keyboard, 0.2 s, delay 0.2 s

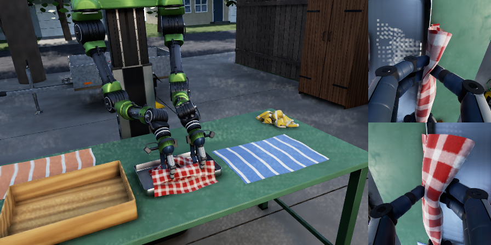R -82 602 919, 11 96 -26, -37 29 89, 10, tips 0 -14 145, 12 13 146, -12 14 146. L 38 598 968, 11 96 -27, 37 -29 -88, 0, tips 0 6 143, 12 -8 145, -12 -8 145. Base. Camera 673, -2 39 92, 100 5 0

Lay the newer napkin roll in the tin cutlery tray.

R> a5 f3 w11 i3 j1 x10 L> a5 f3 w12 i3 j1
